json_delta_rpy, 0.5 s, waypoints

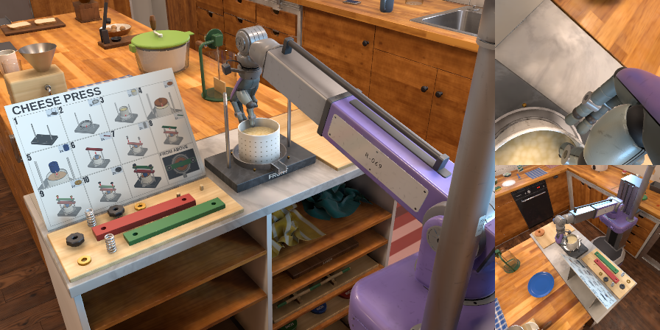R 701 95 107, -47 -2 -88, 88 6 -47, 19, tips 14 30 122, 23 64 123, 6 63 122, -8 29 71, -18 30 63. Camera -383 698 698, 76 -42 -50, -50 -87 -3

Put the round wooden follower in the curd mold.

{"arm": {"position": {"x": 0.5, "y": -1.1, "z": 29.0}, "grip": 0.25, "thumb": {"thumb_x": 0.6, "thumb_y": -3.4, "thumb_z": 0.0}, "index": {"index_x": 0.8, "index_y": 3.8, "index_z": -0.3}, "middle": {"middle_x": 0.8, "middle_y": 4.8, "middle_z": 0.0}, "ring": {"ring_x": 0.1, "ring_y": 2.2, "ring_z": 6.7}, "little": {"little_x": 0.0, "little_y": 2.0, "little_z": 7.0}}}
